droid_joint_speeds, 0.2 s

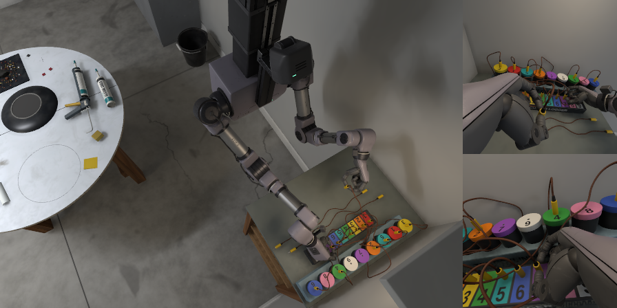R joints 44 -16 57 10 -55 39, 735 -9 56, 11 72 -68, 95 -28 -13, 5, tips 16 32 108, 22 61 109, 5 43 73, -11 40 65, -27 37 56. L joints 29 -3 120 23 -103 47, 560 146 206, 9 -71 -70, -96 -24 12, 1, tips 16 -35 109, 22 -56 110, 5 -45 63, -12 -43 56, -28 -41 51. Torso joints 513. Base. Camera 600 -434 1367, -33 19 -92, 51 86 -1

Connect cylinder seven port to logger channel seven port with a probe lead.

[0.09, -0.04, 0.02, -0.13, -0.20, 0.12, 0.93, 0.000, 0.000, 0.000, -0.003, -0.007, -0.001, 0.000, 0.000, 0.000, 0.000, 0.000, 0.000, 0.001, 0.001, 0.011, 0.00, 0.00, 0.01, 0.00, 0.00, 0.00, 1.00, 0.000, 0.000, 0.000, 0.000, 0.000, 0.000, 0.000, 0.000, 0.000, 0.000, 0.000, 0.000, 0.000, 0.000, 0.000, 0.000, 0.000, 0.000, 0.00]
